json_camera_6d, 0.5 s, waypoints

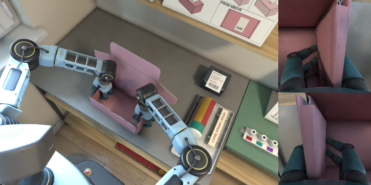R 22 138 968, -4 61 80, -84 -45 30, 4, tips 19 -12 129, 19 8 129, -19 8 128, -19 -12 130. L -200 -1 1033, -33 41 85, -76 -64 2, 4, tips 19 -3 130, 19 -23 129, -19 -23 129, -19 -2 128. Base. Camera 940, 5 -48 -88
{"right": {"position": [0.022, 0.138, 0.968], "rotation": [-0.543, 0.656, -0.525, -0.839, -0.451, 0.304], "gripper": 0.004, "thumb": [0.019, -0.012, 0.129], "index": [0.019, 0.008, 0.129], "middle": [-0.019, 0.008, 0.128], "ring": [-0.019, -0.012, 0.130]}, "left": {"position": [-0.200, -0.001, 1.033], "rotation": [-0.556, 0.644, -0.526, -0.765, -0.644, 0.020], "gripper": 0.004, "thumb": [0.019, -0.003, 0.130], "index": [0.019, -0.023, 0.129], "middle": [-0.019, -0.023, 0.129], "ring": [-0.019, -0.002, 0.128]}, "base": [0.000, 0.000, 0.000]}

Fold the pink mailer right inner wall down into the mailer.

{"right": {"position": [0.023, 0.139, 0.967], "rotation": [-0.545, 0.654, -0.525, -0.836, -0.467, 0.288], "gripper": 0.000, "thumb": [0.019, -0.001, 0.124], "index": [0.019, -0.008, 0.120], "middle": [-0.019, -0.005, 0.121], "ring": [-0.019, 0.006, 0.120]}, "left": {"position": [-0.202, -0.002, 1.033], "rotation": [-0.550, 0.648, -0.527, -0.773, -0.634, 0.029], "gripper": 0.000, "thumb": [0.019, -0.014, 0.123], "index": [0.019, -0.006, 0.123], "middle": [-0.019, -0.008, 0.124], "ring": [-0.019, -0.017, 0.118]}, "base": [0.045, 0.000, -0.001]}
